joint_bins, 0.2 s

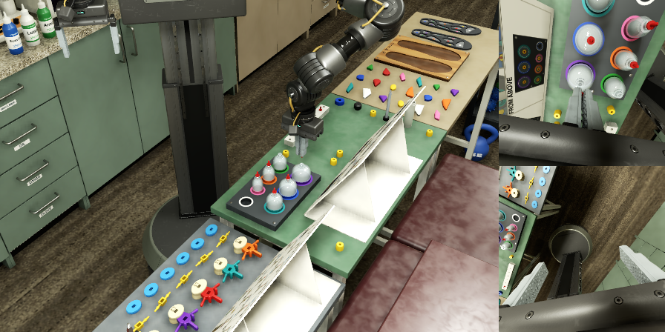R joints 130 37 -106 140 -71 27 -167, 365 -231 491, 0 0 -100, 0 -100 0, 110. L joints 67 46 -105 112 -66 -26 111, 380 299 127, -1 0 -100, -67 -74 1, 4. Torso joints 918. Base. Camera 1623 23 1125, -77 8 -64, 12 99 -2

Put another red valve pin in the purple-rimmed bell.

128 129 128 128 128 128 127 255 128 127 128 128 128 128 128 0 128 128 128 128
